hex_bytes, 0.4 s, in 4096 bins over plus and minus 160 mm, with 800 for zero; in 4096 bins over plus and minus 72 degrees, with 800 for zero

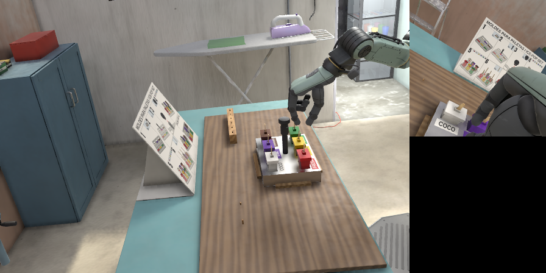R 238 512 1089, -10 100 1, -98 -10 20, 4, tips 20 39 149, 21 73 150, 8 52 89, -13 49 79. Base. Camera 724, -5 44 90, 99 12 0

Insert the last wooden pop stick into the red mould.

done
